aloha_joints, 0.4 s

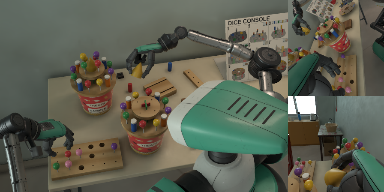R joints 111 59 -84 93 135 -50 -3, 578 -111 257, -20 63 -75, 80 55 24, 34, tips 15 22 124, 24 70 125, 6 71 125, -10 43 56, -22 42 51. L joints 118 71 -81 92 129 -94 -60, 481 294 246, 0 0 -100, 1 100 0, 32, tips 15 -23 124, 24 -71 125, 6 -71 125, -10 -40 66, -22 -39 59. Torso joints 144. Base. Camera -137 486 1126, 51 -45 -73, -66 -75 0
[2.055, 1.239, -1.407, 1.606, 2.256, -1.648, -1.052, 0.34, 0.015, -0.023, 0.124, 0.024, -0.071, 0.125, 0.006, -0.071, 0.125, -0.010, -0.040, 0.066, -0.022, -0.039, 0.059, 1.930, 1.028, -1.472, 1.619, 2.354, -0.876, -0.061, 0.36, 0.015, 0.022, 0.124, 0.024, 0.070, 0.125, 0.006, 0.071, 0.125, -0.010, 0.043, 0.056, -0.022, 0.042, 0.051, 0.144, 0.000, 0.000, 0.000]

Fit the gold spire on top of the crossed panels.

[2.054, 1.238, -1.408, 1.604, 2.256, -1.648, -1.053, 0.34, 0.015, -0.023, 0.124, 0.024, -0.070, 0.125, 0.006, -0.070, 0.125, -0.010, -0.040, 0.065, -0.021, -0.039, 0.059, 2.371, 0.988, -1.704, 2.034, 1.707, -1.012, 0.835, 0.20, 0.017, 0.051, 0.115, 0.022, 0.056, 0.121, 0.006, 0.056, 0.120, -0.010, 0.043, 0.056, -0.021, 0.042, 0.051, 0.144, 0.000, 0.000, 0.000]
